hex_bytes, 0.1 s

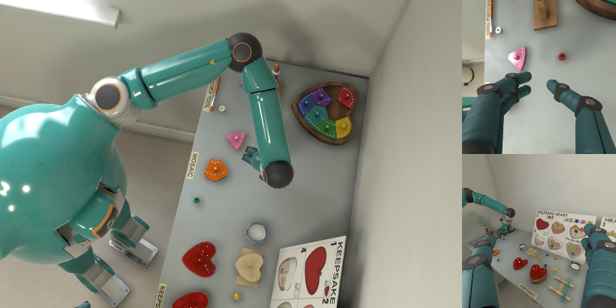R -250 1213 62, 92 7 38, 38 1 -93, 126, tips 0 -75 146, 12 74 147, -12 74 147. L 110 1502 572, -12 85 51, 92 29 -26, 22, tips 0 20 146, 12 -19 147, -12 -19 147. Base. Camera 1592, 2 93 36, 100 -2 0

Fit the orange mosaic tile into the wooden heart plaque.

8008008008008008000008008008008008008008008008007087297FA7DF839858D32800800800800800800800800800800800800
